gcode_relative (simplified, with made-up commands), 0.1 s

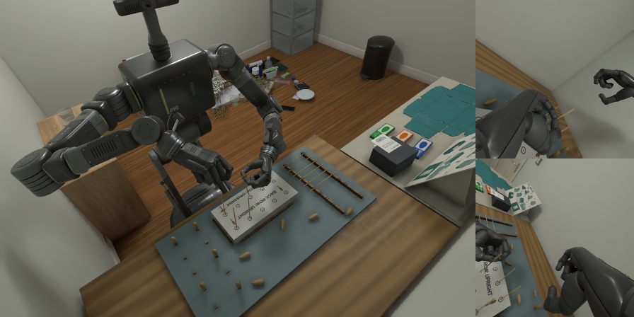R 489 -120 297, 33 5 -94, 74 61 29, 19, tips 16 23 106, 17 70 107, 6 44 74, -10 40 66, -21 39 59. L 443 -13 175, -15 -99 2, -99 15 -1, 0, tips 18 -40 106, 19 -52 108, 7 -45 64, -10 -42 57, -22 -41 52. Base. Camera 929 -308 878, -59 35 -72, 60 80 -10

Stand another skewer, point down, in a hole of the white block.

T1 G91 G1 X0.1 Y-0.3 Z-0.1 A0.0 B0.0 C0.0 S19.5
T2 G91 G1 X-0.2 Y-7.5 Z-1.9 A-1.8 B-0.1 C0.2 S0.0
